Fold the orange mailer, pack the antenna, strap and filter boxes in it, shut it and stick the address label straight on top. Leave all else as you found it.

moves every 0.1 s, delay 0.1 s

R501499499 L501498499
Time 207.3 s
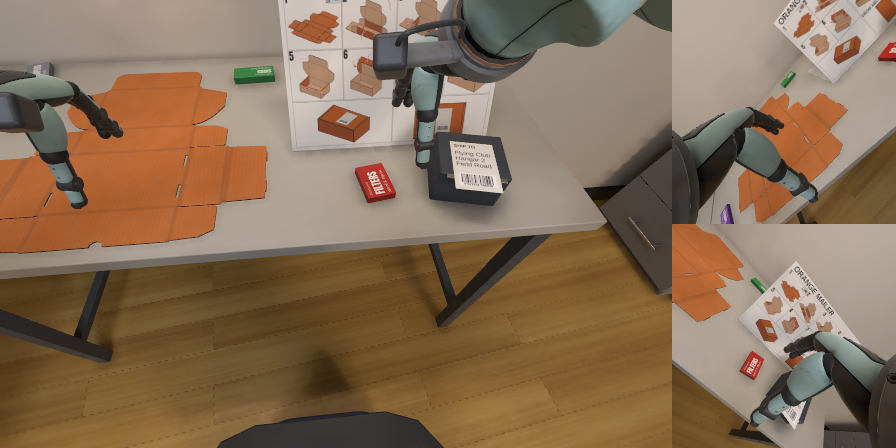C556 R519547317500600500491500600081t513490603i518589604m503590605e596510290 L437552308500600500509500400081t513510603i518411604m503410605e372525253 E495543

E509496
L500499499 E533487
R500498499 E567474
E599461
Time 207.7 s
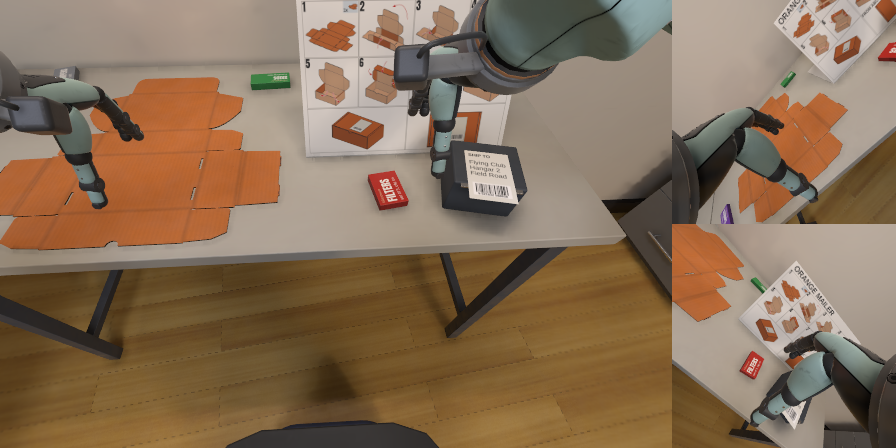C554 R526548315500600500498500600081t513490603i518589604m503590605e600510282 L443553311500600500502500400081t513510603i518411604m503410605e375525262 E499541

E621452
E629449
E621452
E598461
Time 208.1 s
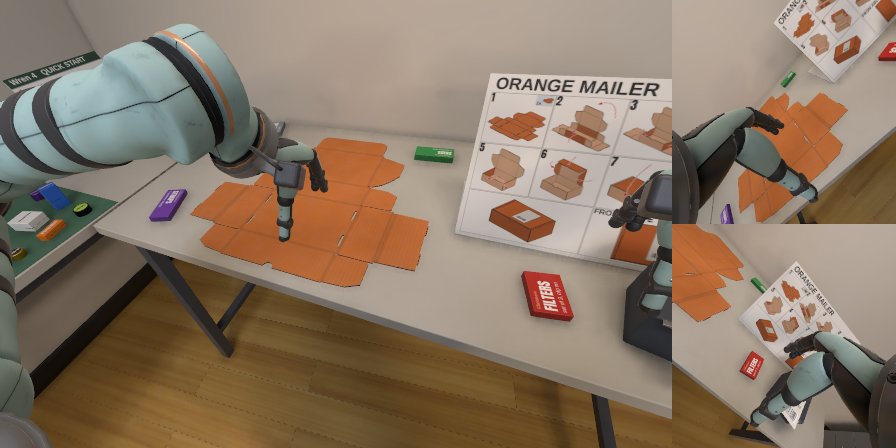C541 R564552288500600500546500589081t513490603i518589604m503590605e614515223 L489557324500600500454500411081t513510603i518411604m503410605e406530312 E528530

E563475
hold
hold
hold
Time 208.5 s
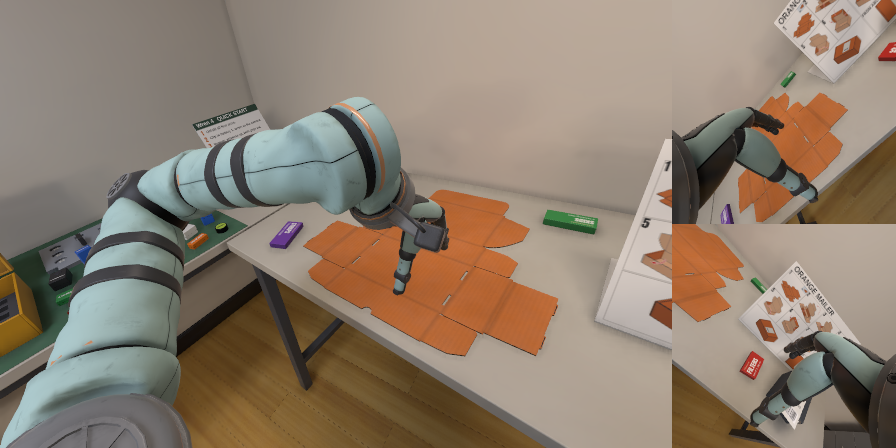C532 R578556266500600500569500573081t513490603i518589604m503590605e608518189 L516561321500600500431500427081t513510603i518411604m503410605e433533333 E544523

hold
hold
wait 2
R499495498e499495498 L499494498e500495499
R499487498e495485496 L499487497e498483496
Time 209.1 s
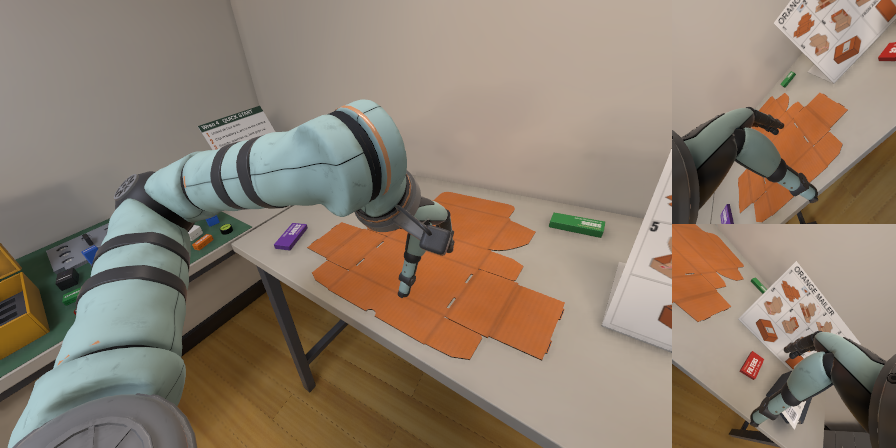C532 R578556265500600500569500572081t513490603i518589604m503590605e608518189 L517561321500600500431500428081t513510603i518411604m503410605e433534333 E544523

R498479497501500499500e493477494 L498479497501500499500e496476494
R498474497e492473494 L498474498e496474494
R498472498e492471494 L499472498e498472494
R499477499e493474495 L499476499e499475495
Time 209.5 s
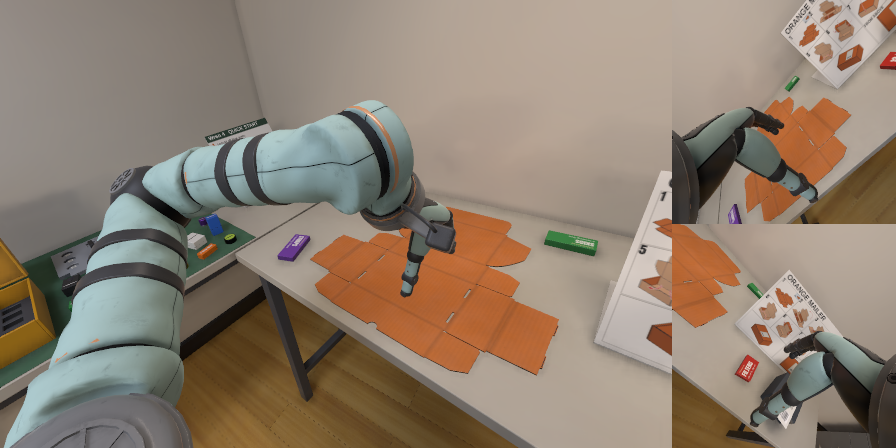C531 R581555268501600501569499572081t513490603i518589604m503590605e608517189 L520560324501600501431501428081t513510603i518411604m503410605e435532334 E544523

R501481499e494477496 L500480500e499478496
R501479500e494477496 L501480500e499477496
R500479500e494478497 L500480499e499478496
R499482499e496481498 L499481499e499481497
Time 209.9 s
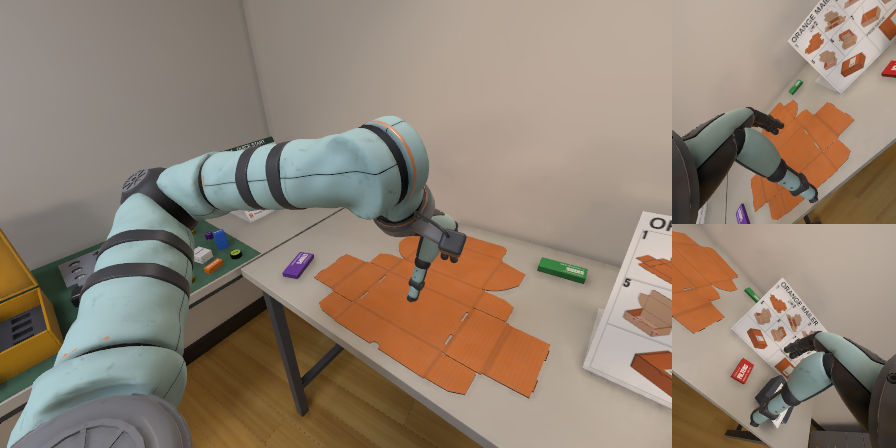C529 R586557272501600501570499572081t513490603i518589604m503590605e609517191 L524562328501600500430501428081t513510603i518411604m503410605e438532336 E544523

R500481499e495479498 L500480499e500480497
R500480499e495477497 L500479499e500478497
R500481499e495477498 L500481499e500478497
R501485500500500501500e496479499 L501485500e500479497
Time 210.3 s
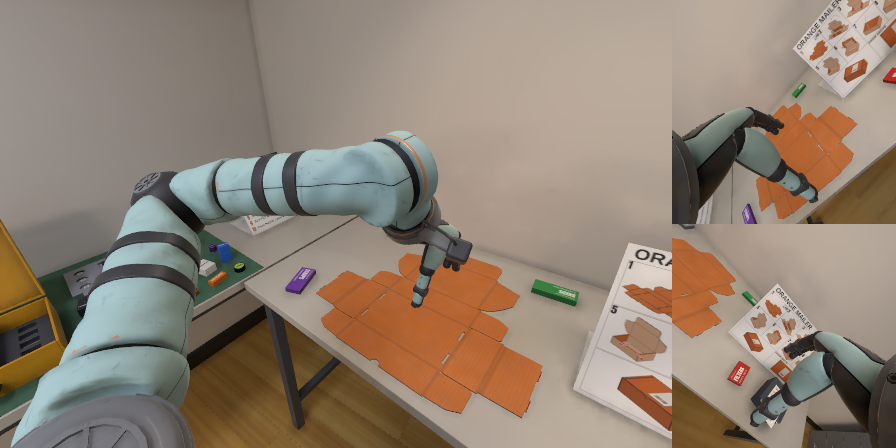C527 R589559276501600501570499572081t513490603i518589604m503590605e610518193 L528564332501600500430501428081t513510603i518411604m503410605e441534339 E544523

R501492500e497486500 L501492500499500501500e501487498
hold
L500500499500500500500
L500497500
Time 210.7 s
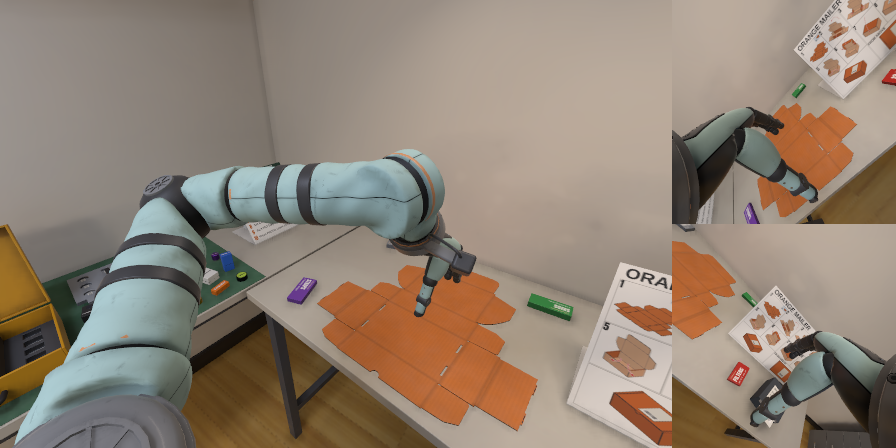C527 R592563278500600500570500572081t513490603i518589604m503590605e611517194 L531568334500600499430499428081t513510603i518411604m503410605e443533340 E544523

hold
hold
B500502500
B501509500
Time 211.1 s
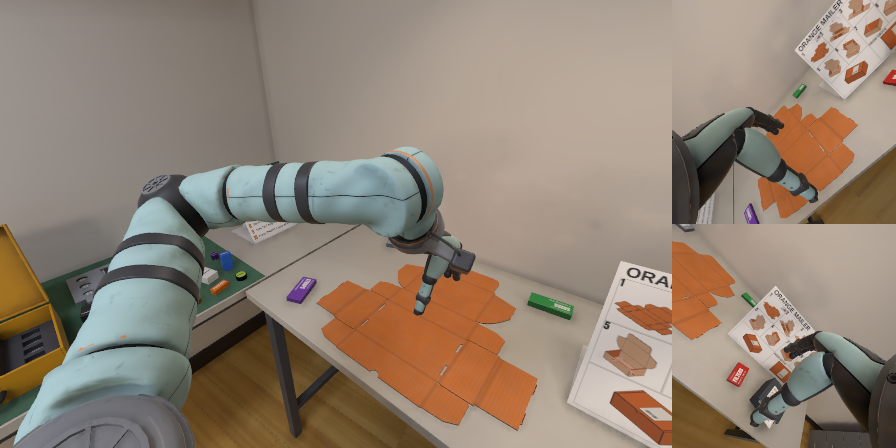C527 R591562277500600500570500572081t513490603i518589604m503590605e610517194 L530567334500600500430500428081t513510603i518411604m503410605e443533339 E544523

B501520500
B502531501
R494498505499500499500 B503540501
B504549501
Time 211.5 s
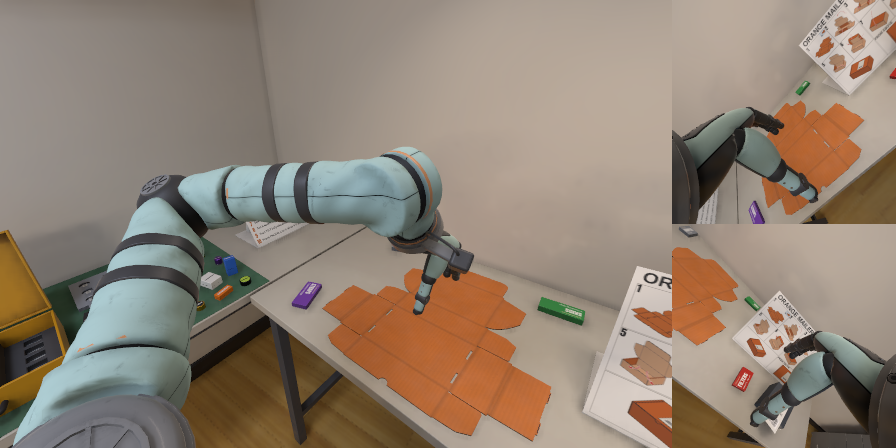C526 R591562278500600500570500572081t513490603i518589604m503590605e609517196 L530567335500600500430500428081t513510603i518411604m503410605e441533341 E544523

B504556501
B504561502
R499498499 B504564502
B504566502
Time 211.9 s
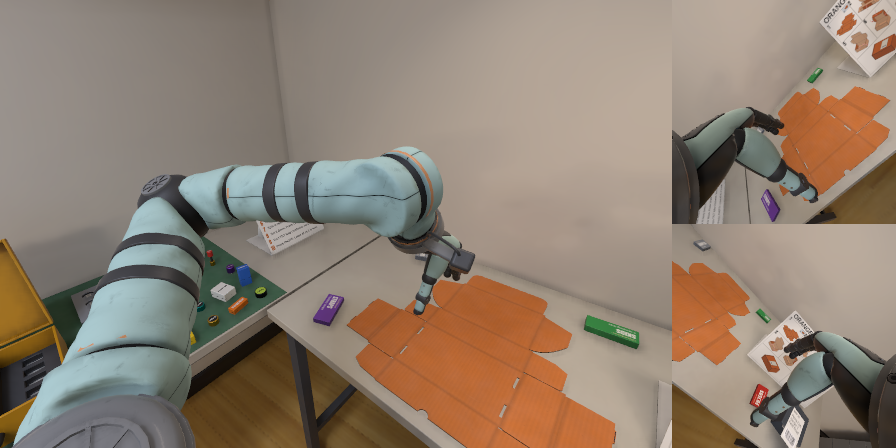C527 R592562277500600500570500572081t513490603i518589604m503590605e610517194 L530567334500600500430500428081t513510603i518411604m503410605e443533340 E544523

B504566502
B505563501
B505559501
B504552501
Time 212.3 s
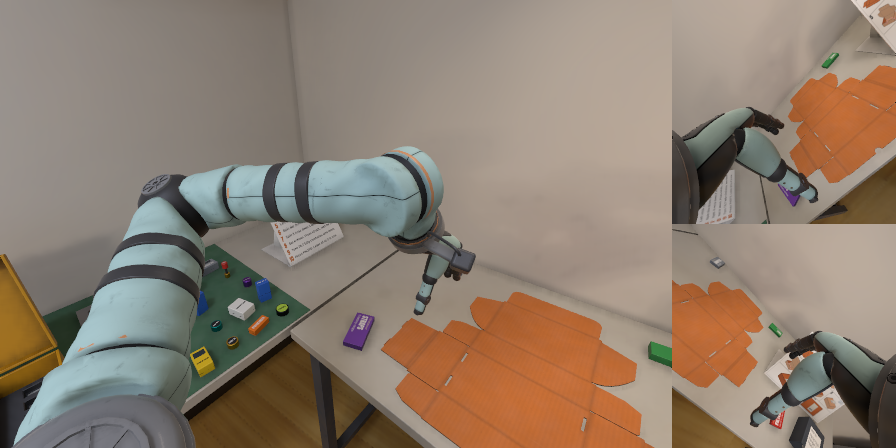C527 R592562277500600500570500572081t513490603i518589604m503590605e613517191 L531567334500600500430500428081t513510603i518411604m503410605e446533336 E544523

B503544501
B502535501
B501526501
B501515501
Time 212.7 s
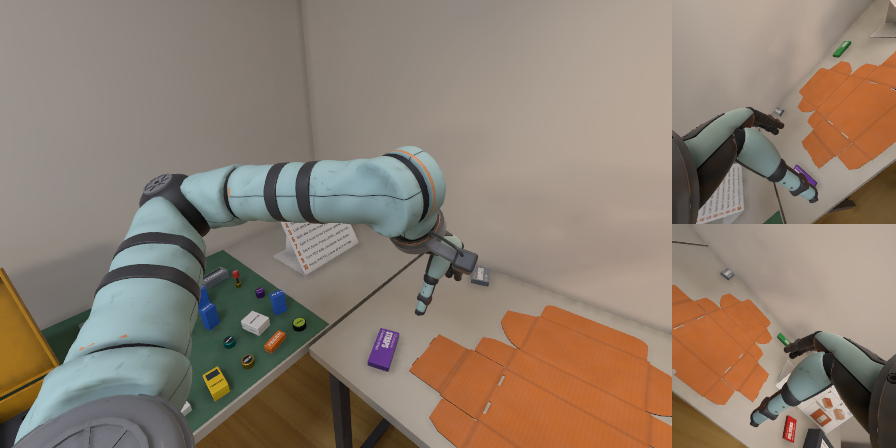C527 R592562277500600500570500572081t513490603i518589604m503590605e612517191 L531567333500600500430500428081t513510603i518411604m503410605e445533337 E544523

hold
hold
hold
hold
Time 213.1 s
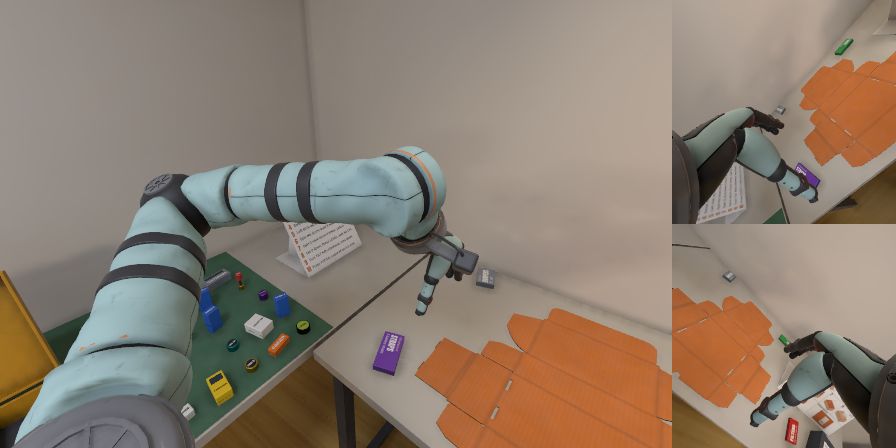C527 R592562277500600500570500571081t513490603i518589604m503590605e611517193 L531567333500600500430500428081t513510603i518411604m503410605e444533339 E544523

hold
hold
hold
hold
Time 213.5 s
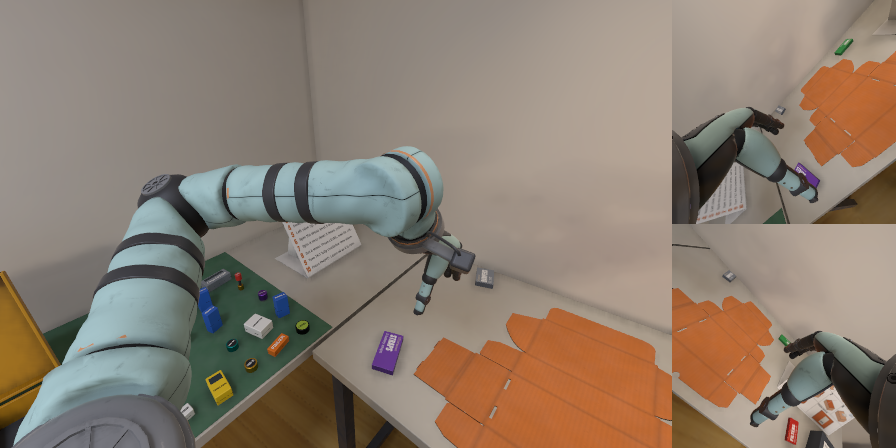C527 R592562277500600500570500572081t513490603i518589604m503590605e611517194 L530567334500600500430500428081t513510603i518411604m503410605e443533339 E544523

hold
hold
E487506
E461519
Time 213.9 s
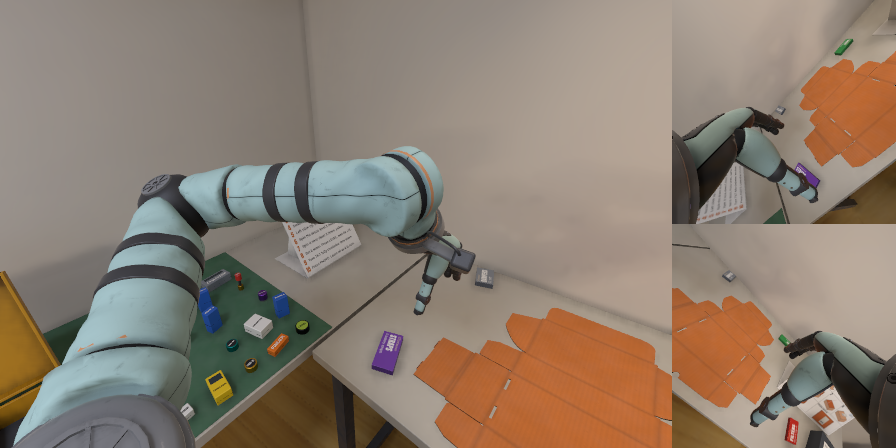C527 R591562278500600500570500572081t513490603i518589604m503590605e610517194 L530567334500600500430500428081t513510603i518411604m503410605e442533339 E544523

E426535
E395550
E374560
E367564
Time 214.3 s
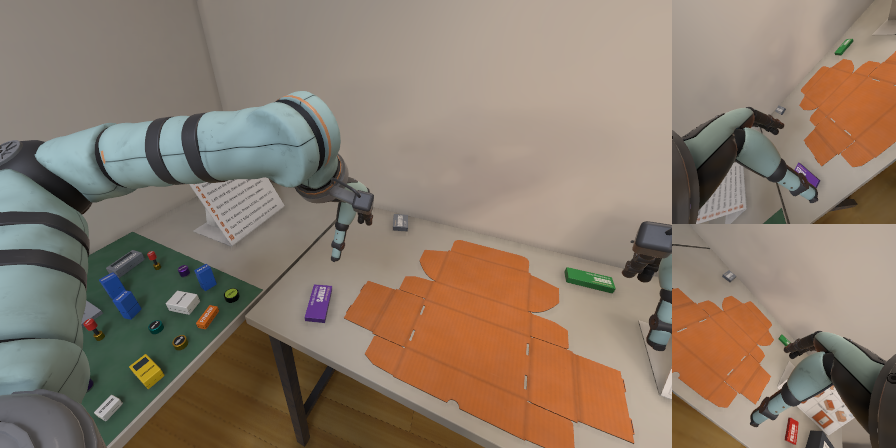C536 R569558307500600500543500590081t513490603i518589604m503590605e614512233 L493563340500600500457500410081t513510603i518411604m503410605e409529317 E526532

E375560
E398549
E433532
hold
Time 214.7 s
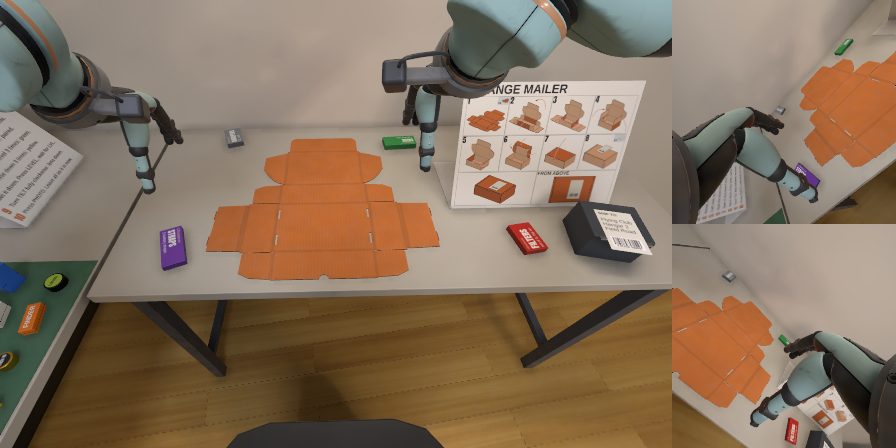C551 R520552335500600500493500600081t513490603i518589604m503590605e595507294 L437557327500600500507500400081t513510603i518411604m503410605e375523266 E496546

hold
hold
hold
hold
hold
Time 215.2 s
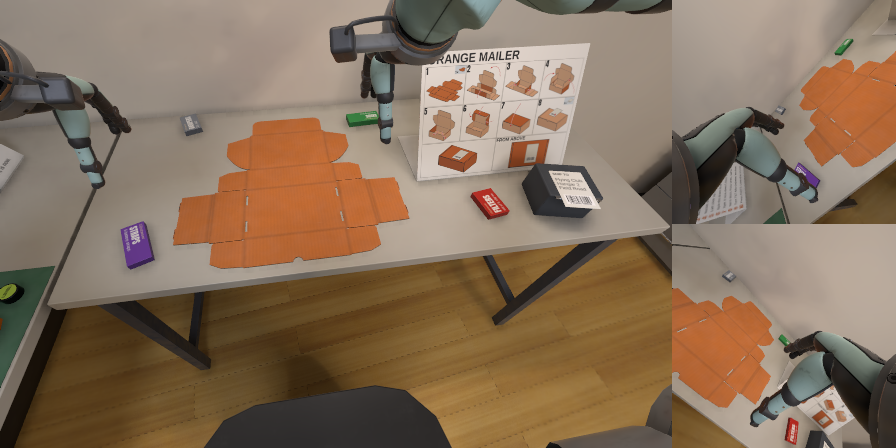C553 R511552337500600500485500599081t513490603i518589604m503590605e589506302 L430556323500600500515500401081t513510603i518411604m503410605e372522257 E492549

hold
R499499498499500501500
R496501497497501504500
R491505496493503508500e498505504
R484508493488505513500e497506505
R477509491482508519500e497511507
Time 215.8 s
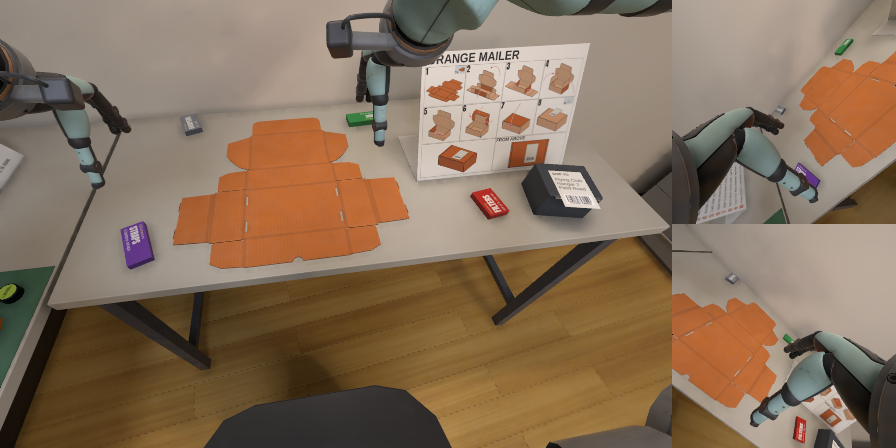C553 R509553337494600495487505599081t513490603i518589604m503590605e589507303 L430557323500600500515500401081t513510603i518411604m503410605e372523257 E492549

R471508489477511524500e497516509
R466504488472515528500e498519510
R461498489466520532500e497522511
R458491492459525536500e496525511
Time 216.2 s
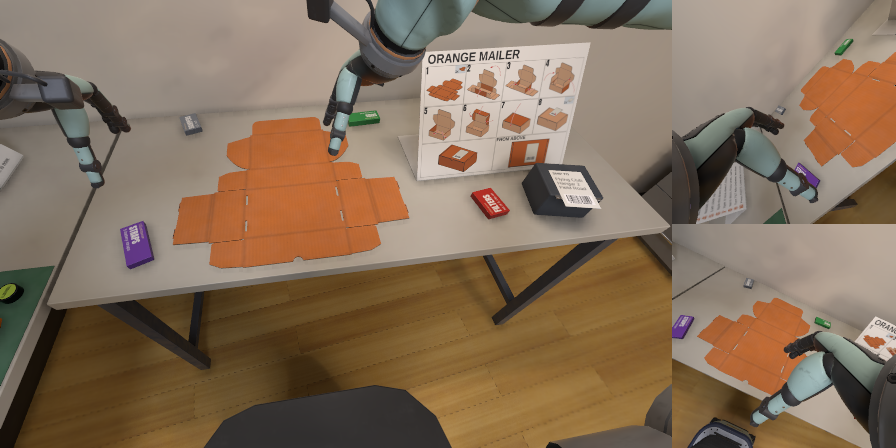C553 R495556331458585467497535594081t513490603i518589604m503590605e587513306 L430556323500600500515500401081t513510603i518411604m503410605e372522257 E492549

R458482500452529539500e497530511
R462473513445533540500e498532510
R470467530439537540500e496532509
R482468547433540540500e497539508
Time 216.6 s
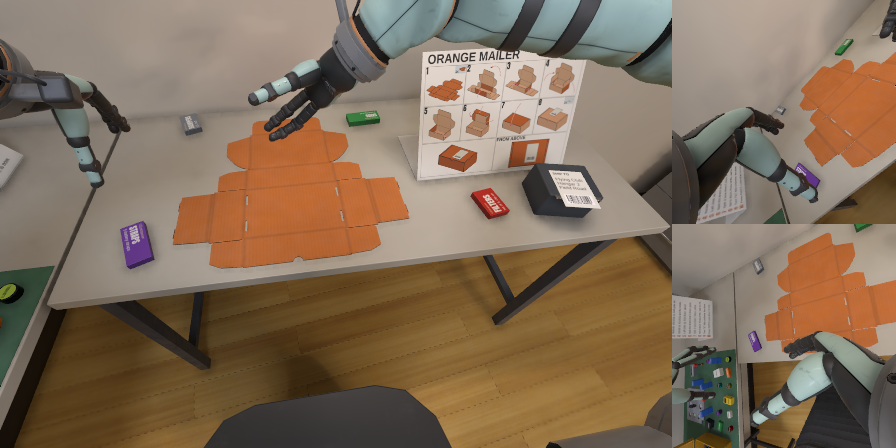C553 R475547332410517459494587549081t513490603i518589604m503590605e586524311 L430556323500600500515500401081t513510603i518411604m503410605e372522256 E492549

R497474564428540540500e499540505
R513486577425540541500e497539504
R527502584424540541500e498539501
R539521584424538542500e496538500
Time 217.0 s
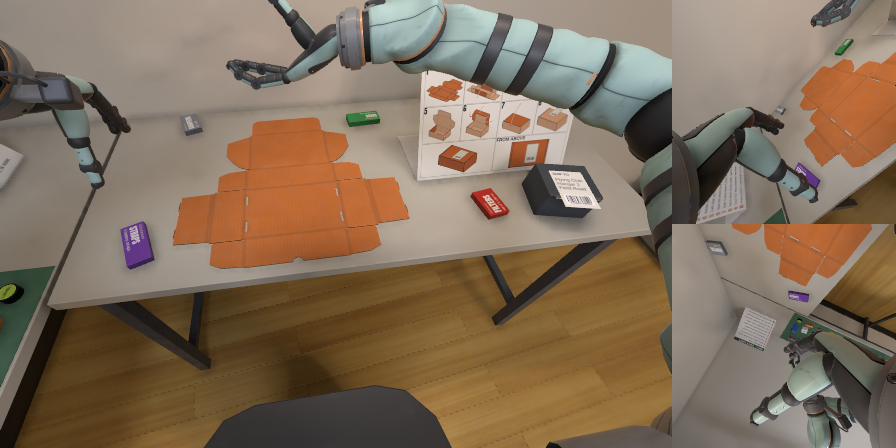C553 R473535361419456538444576468081t513490603i518589604m503590605e584539313 L430556323500600500515500401081t513510603i518411604m503410605e372522256 E492549

R548538577426536543500
R552553565430534543500
R552563550435533541500
R548568535440531539500
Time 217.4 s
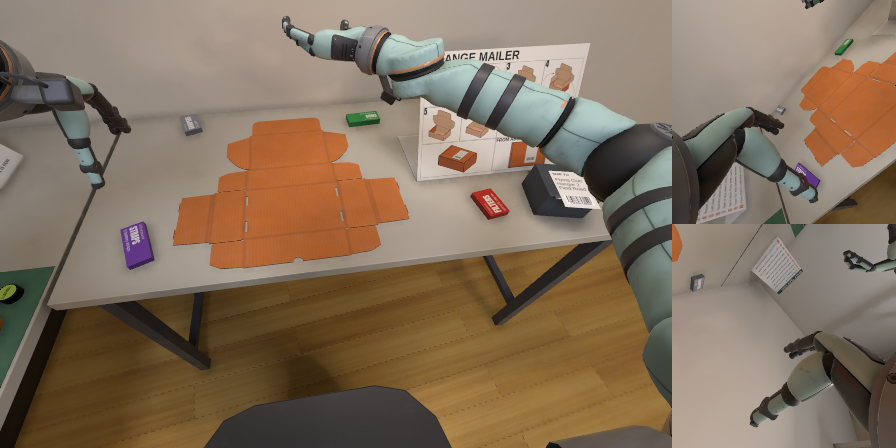C553 R494552397475505597404483476081t513490603i518589604m503590605e583554313 L430557323500600500515500401081t513510603i518411604m503410605e372522256 E492549

R542568521446529536500
R535564509453527532500
R528557500460524526500
R522547495468520521500
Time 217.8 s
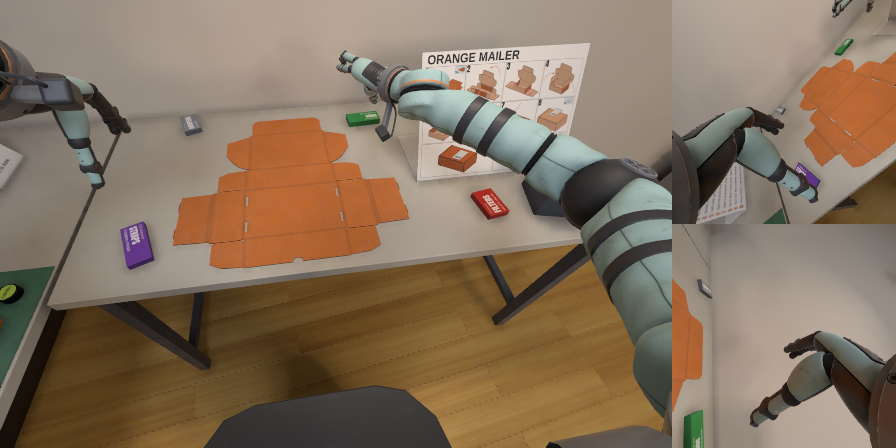C553 R512584407491571570432444548081t513490603i518589604m503590605e582564311 L430557323500600500515500401081t513510603i518411604m503410605e372522256 E492549

R516535493476516516500
R510523494483511511500
R505512496491506506500
R502503498497502502500
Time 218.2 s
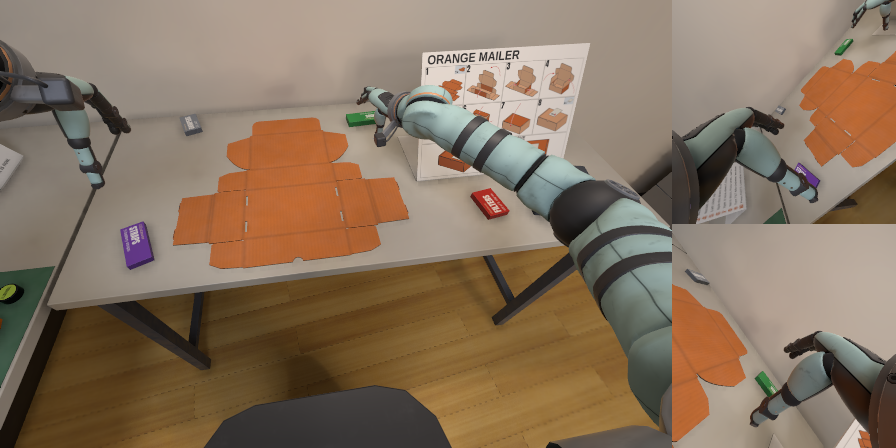C553 R519601404484590541462456581081t513490603i518589604m503590605e581570309 L430556323500600500515500401081t513510603i518411604m503410605e372522256 E492549

hold
hold
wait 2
R500497498
R500496497
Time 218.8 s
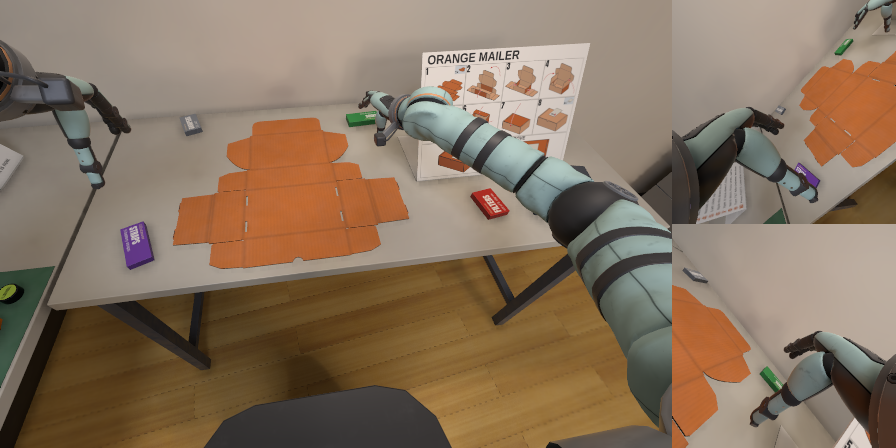C553 R520603404483591539464458583081t513490603i518589604m503590605e581570309 L430557323500600500515500401081t513510603i518411604m503410605e372522256 E492549

hold
hold
hold
R500505500t500505501i500495501m500495500 L498513513503502500500t500495501i500505501m500505500
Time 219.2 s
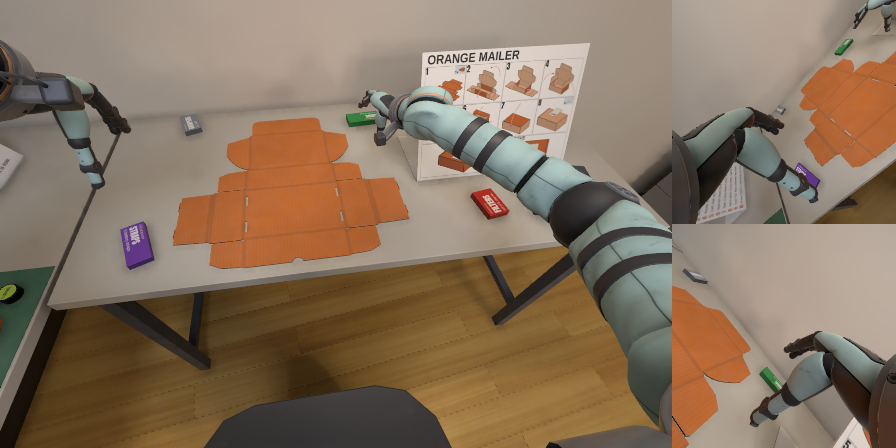C553 R520602403483591539464458583081t513490603i518589604m503590605e581570309 L430557323500600500515500401081t513510603i518411604m503410605e372522256 E492549

R500512500t500510501i500490501m500489500 L496528528506503500500t500490501i500510501m500511500
R500515501t500511501i500488501m500488500 L494535534506503500500t500489501i500512501m500512500
R500514501t500512500i500488500m500488500 L494535534507504500500t500488500i500512500m500512500
R500513501t500512500i500489500m500488500 L494534533507504500500t500489500i500511500m500512500
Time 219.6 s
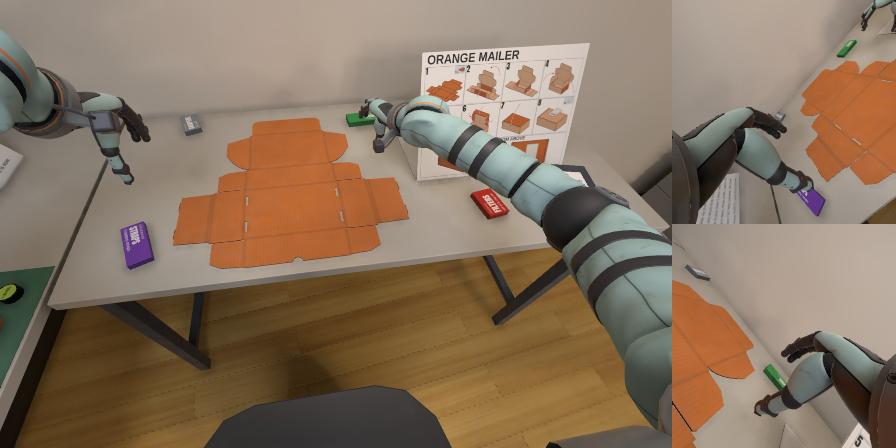C553 R520608404483591539464458583066t513500605i518578606m503579605e580572308 L428568335500600507511507401066t513500605i518422606m503422605e372530260 E492549

R500513500t500503500i500499500m500499500 L495534532507504501500t500498500i500501500m500501500
R501514499t500514499i500492499m500495499 L495534532508504501500t500487499i500508499m500505499
R501514500t500504500i500497500m500496500 L495534532508504500500t500496500i500503500m500504500
R500514500t500510499i500494499 L494534533508503500500t500490500i500506500m500505500
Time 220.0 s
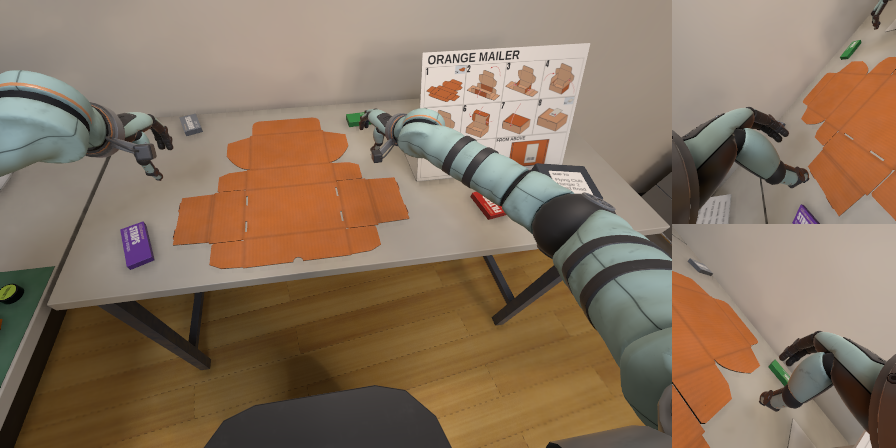C553 R520614405483591539464458583046t513512604i518569605m503571605e577575308 L425584350501599517504517401047t513489604i518431605m504429605e374543265 E492549

R500514500t500498500i500501500 L494534534508503500500t500501500i500499500m500501500
R500514500i500501500 L495534533507504500500i500499500m500501500
R500513500500500499500 L495534533507504500500i500499500
R500511500 L494534533508504501500
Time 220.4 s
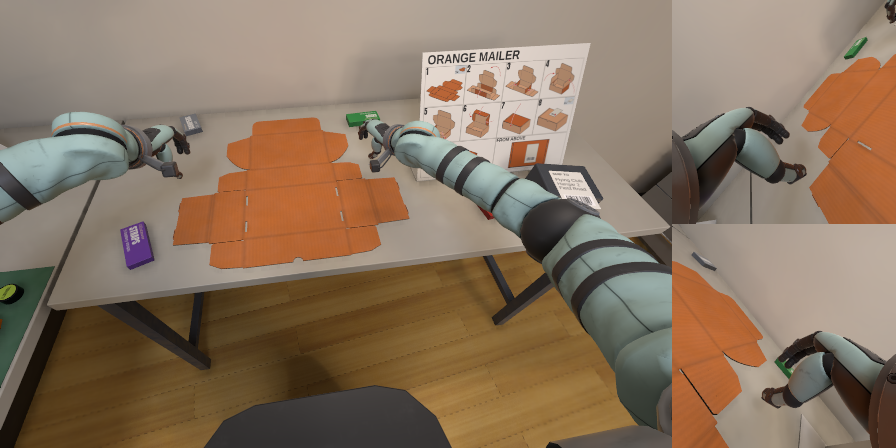C553 R519621405483591539463458583043t513512604i518568605m504568605e574577307 L423599365502597526499526403043t513488604i518432605m504432605e378555269 E492549

R500510500 L494534532508504501500
R500510499 L495534533508503500500
R501510498 L495534533507503500500
R501509498 L495534530507503500500
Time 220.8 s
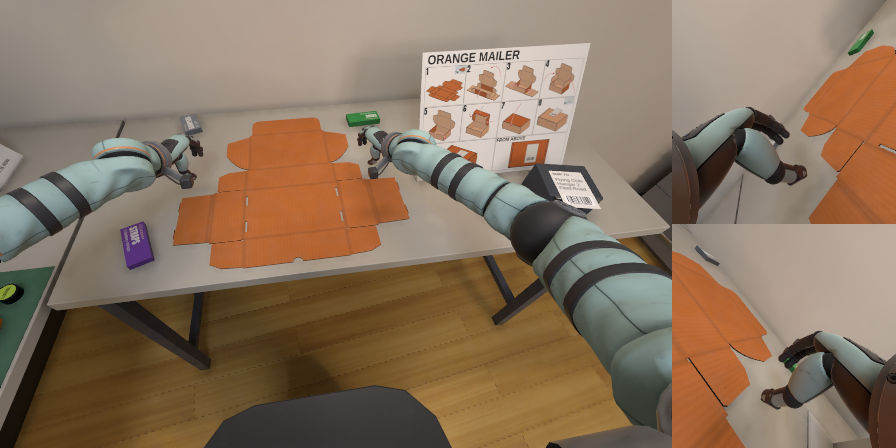C553 R520627406484591539463458583044t513512604i518568605m504568605e571579308 L420615380504593535494536407044t513489604i518432605m504433605e387566275 E492549

R500508499 L496533526506503500500
R500508498 L497531516504502501500
R500507498 L499527507
R500503497 L500516501502500500500
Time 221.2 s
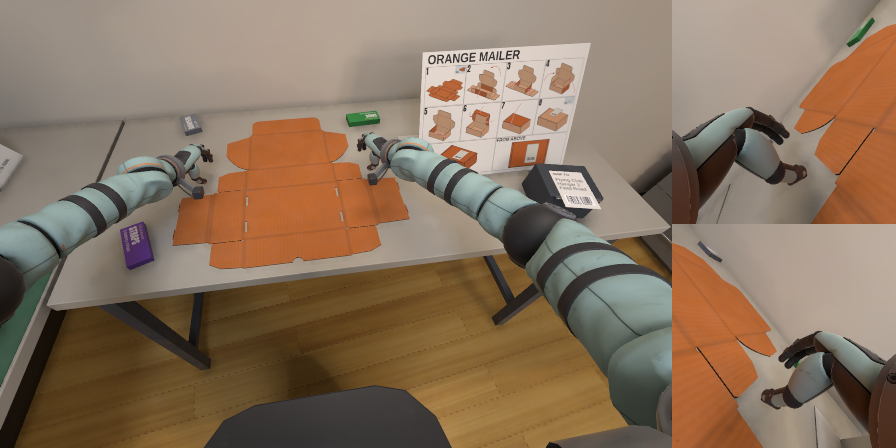C553 R520632406483591539463458583044t513511604i518568605m504568605e568580307 L419631390505591541490541410044t513489604i518432605m504433605e401574283 E492549

hold
hold
R500498498
hold
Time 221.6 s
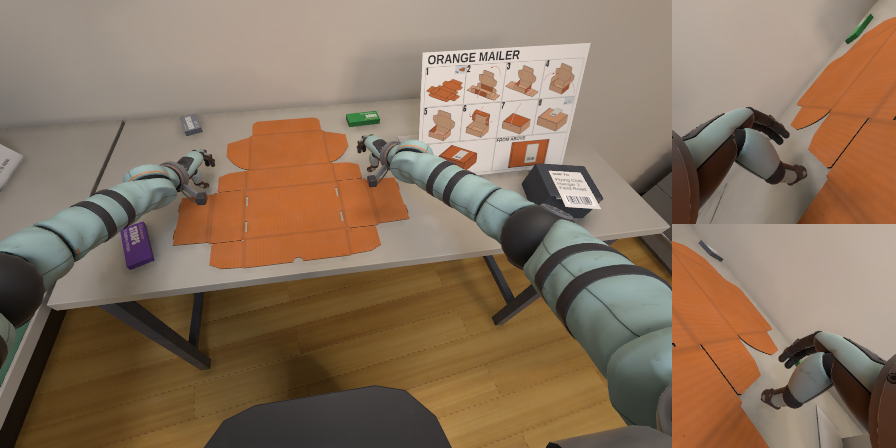C553 R520632406484591539463458583044t513511604i518568605m504568605e568580307 L418632391505590542490543410044t513489604i518432605m504433605e402575284 E492549

hold
hold
L501498497
R500498497 L501497496
L501496496
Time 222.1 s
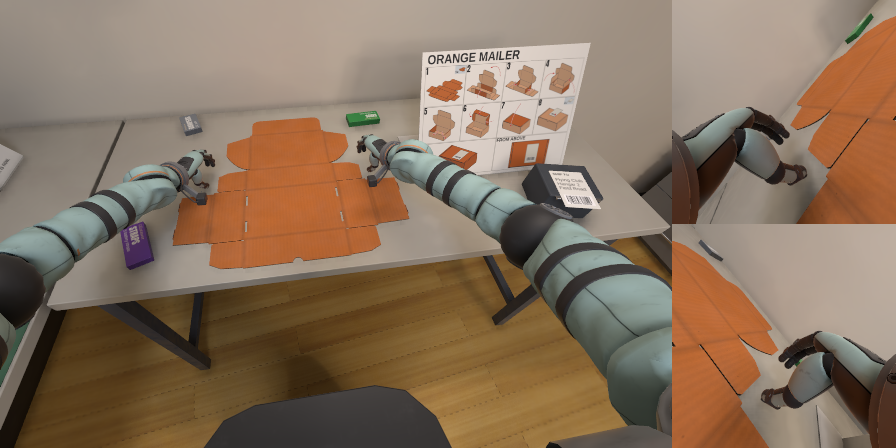C553 R519632406484591539463458583044t513511604i518568605m504568605e568580307 L418632390505590542490543410044t513489604i518432605m504433605e402575283 E492549

hold
hold
R500499498 L501499498
R500501498 L501502499
R501504498 L502504499
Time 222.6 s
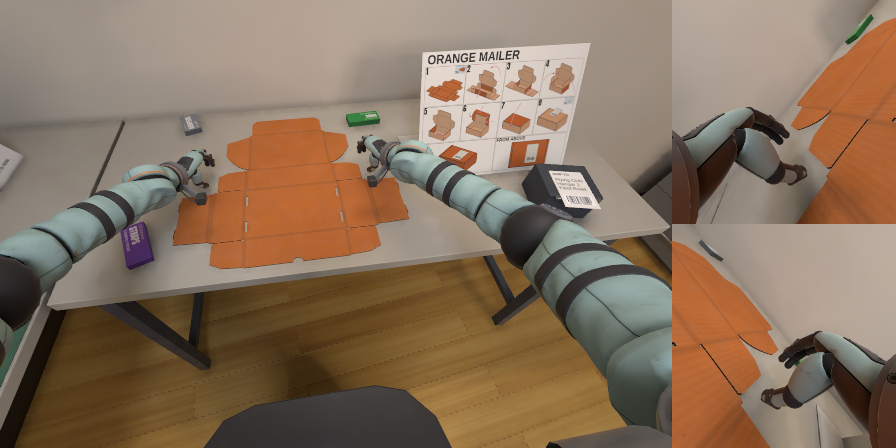C553 R519632406484591539463458583044t513511604i518568605m504568605e568580307 L419632390505590542490543410044t513489604i518432605m504433605e402575283 E492549

R501505499 L502505499
R501505499 L501505499
R501505498 L501505499
R501505498 L502504499
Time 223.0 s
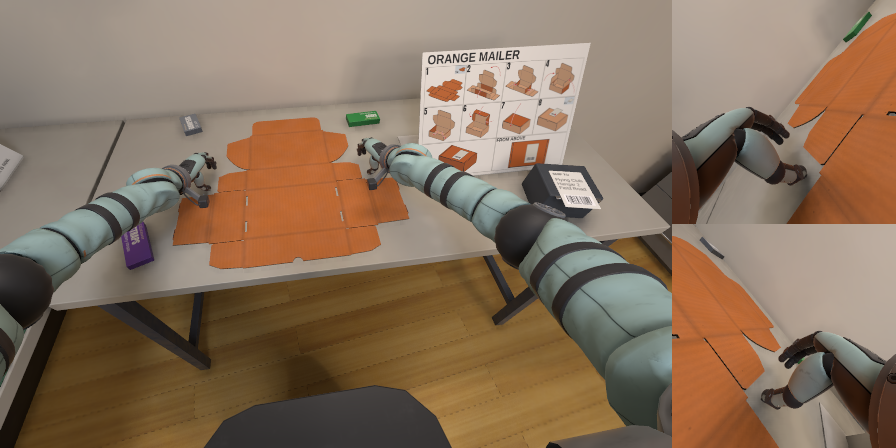C553 R520635406483591539463458583044t513511604i518568605m504568605e566580308 L419635391505590542490543410044t513489604i518432605m504433605e404576284 E492549

R500504498
L501502500t501502500
Rt500496501
Lt501503501
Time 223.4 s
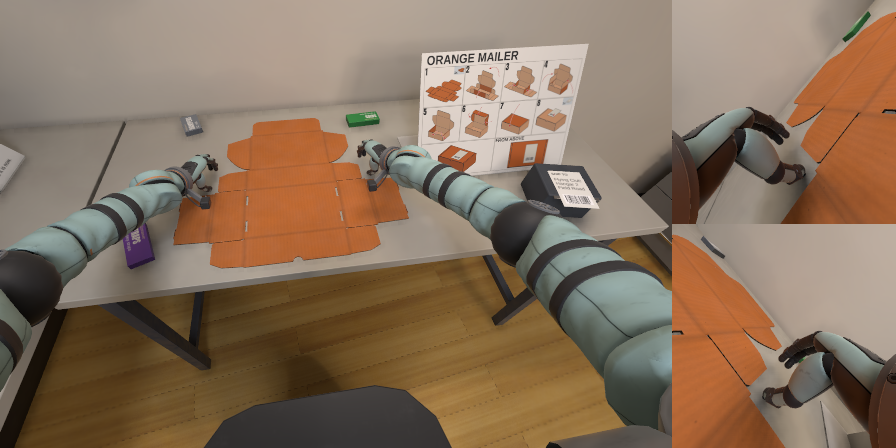C553 R520636407484591539463458583041t512514604i518568605m504568605e565580309 L419635392505590542490543410042t512487604i518432605m504433605e406576286 E492549

Rt500495501
R500502499 L501500500t502504501
R500502497t501494500 L502500498
R501502487 L504501488500500500500
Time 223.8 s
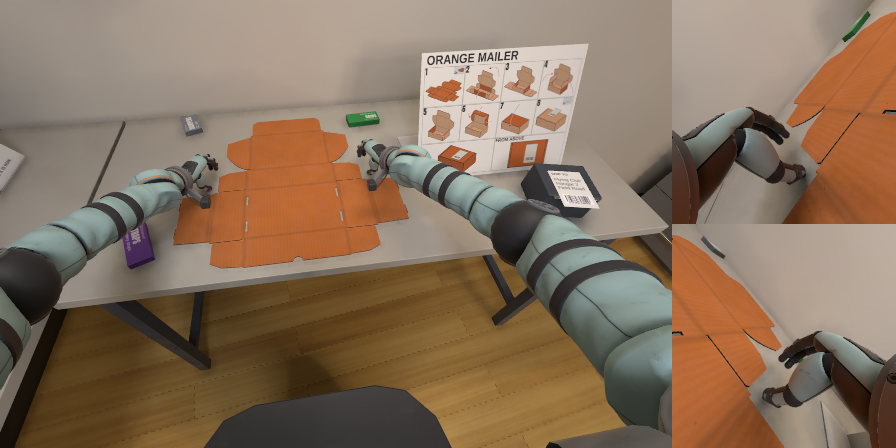C553 R520636407484591538463458583042t512514604i518568605m504568605e565580309 L419635392505591542490542410042t512487605i518432605m504433605e406576286 E492549

R503502476t501492500 L504501477
R505500471t502490501 L504499471t502507500
R505500470t501489501 L503499470t501508500
R504501470t501489501 L503499471t501508500e483512476
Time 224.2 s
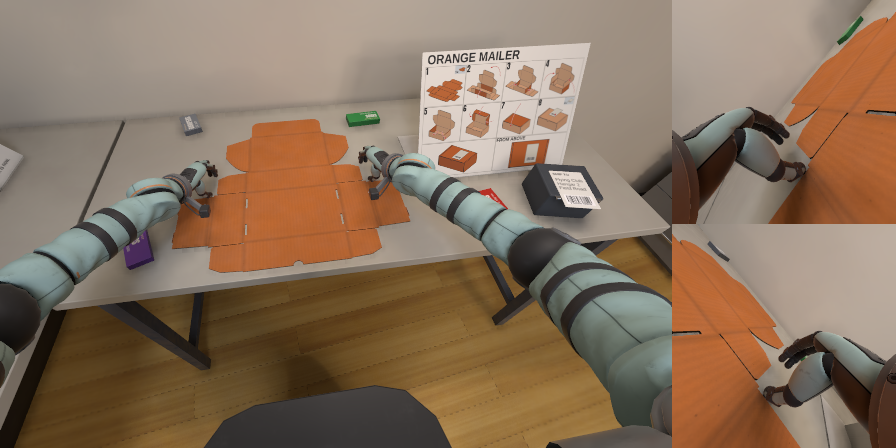C553 R521636398484591538463458583040t513515604i518568605m504568605e574588301 L421635383505591542490542410041t514486605i518432605m504433605e398583276 E492549

R505501471t501490500 L504500471t500507500e485510477
R505502471t501490500 L505500472
R504502471e515512479 L504500472t499506500
R504502471t500490500e514511479 L504500471
